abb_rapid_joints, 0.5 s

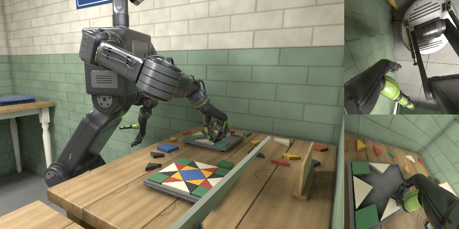R joints 73 34 -98 122 33 -70 75, 407 -34 860, 0 0 -100, 91 41 1, 17, tips 15 31 124, 24 62 125, 6 64 125, -10 43 56, -22 42 51. L joints -60 3 -2 141 0 -108 26, -63 193 755, -86 -22 -46, -39 -32 87, 96, tips 15 12 123, 21 -106 124, 4 -106 125, -13 -107 122, -28 -104 102. Torso joints 422. Base. Camera 478 -936 1135, -25 95 -21, 97 26 0
T_ROB_R: MoveAbsJ [72.8,34.2,-97.6,122.2,32.6,-70.4,74.6], vmax, fine, tool0;
T_ROB_R: g_MoveTo 16.9;
T_ROB_R: Set_thumb [15.0,31.2,124.2];
T_ROB_R: Set_index [24.0,62.1,125.2];
T_ROB_R: Set_middle [6.0,64.1,125.1];
T_ROB_R: Set_ring [-10.0,42.8,55.7];
T_ROB_R: Set_little [-21.9,41.5,50.6];
T_ROB_L: MoveAbsJ [-60.3,2.8,-2.2,141.1,0.0,-107.9,26.0], vmax, fine, tool0;
T_ROB_L: g_MoveTo 96.0;
T_ROB_L: Set_thumb [15.0,12.0,123.1];
T_ROB_L: Set_index [21.1,-105.7,124.2];
T_ROB_L: Set_middle [4.0,-106.2,125.3];
T_ROB_L: Set_ring [-12.5,-106.9,121.5];
T_ROB_L: Set_little [-28.1,-104.4,102.2];
Set_torso [421.7];
Set_base [0.0,0.0,0.0];

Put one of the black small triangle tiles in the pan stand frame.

T_ROB_R: MoveAbsJ [72.6,35.4,-97.7,122.6,32.4,-69.6,74.1], vmax, fine, tool0;
T_ROB_R: g_MoveTo 2.1;
T_ROB_R: Set_thumb [17.1,39.2,122.2];
T_ROB_R: Set_index [23.0,58.1,124.2];
T_ROB_R: Set_middle [6.0,60.1,124.1];
T_ROB_R: Set_ring [-10.1,42.3,56.2];
T_ROB_R: Set_little [-21.4,41.6,50.9];
Set_base [-0.1,0.0,0.0];
